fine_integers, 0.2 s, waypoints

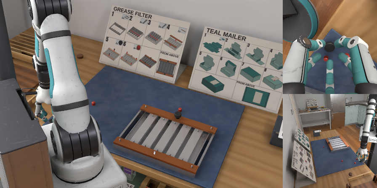R 115 443 862, 0 0 -100, 95 31 0, 44, tips 0 -30 147, 28 -10 146, 17 24 146, -18 24 146, -29 -9 146. Base. Camera -183 -720 1833, 42 69 -59, 87 -50 4
11456,44270,86182,18456,25387,1,4366,0,-2971,14654,2843,-952,14617,1744,2377,14641,-1789,2446,14631,-2886,-895,14644,0,0,0

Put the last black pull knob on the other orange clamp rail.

11446,44193,83551,18453,25395,26,4337,0,-2978,14652,2754,-907,14613,1710,2337,14638,-1802,2449,14627,-2899,-890,14640,-17,17,0
